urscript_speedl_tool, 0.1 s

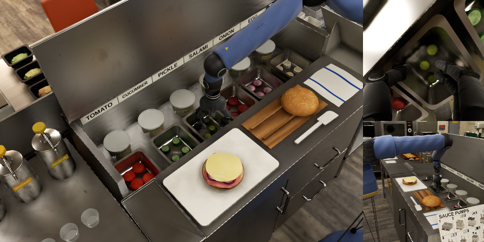R 48 1310 1066, -1 100 0, -99 -1 11, 56, tips 0 -40 177, 15 39 179, -15 38 178. Base. Camera 1369, -5 77 64, 100 7 0

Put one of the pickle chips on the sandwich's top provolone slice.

speedl(in_tool([-0.020, -0.022, 0.015, 0.00, 0.01, -0.26]), a=5)
rq_move(174)
set_thumb([0.000, 0.046, -0.003])
set_index([0.000, -0.059, -0.003])
set_middle([0.000, -0.055, -0.001])
set_base([0.000, 0.000, 0.00])
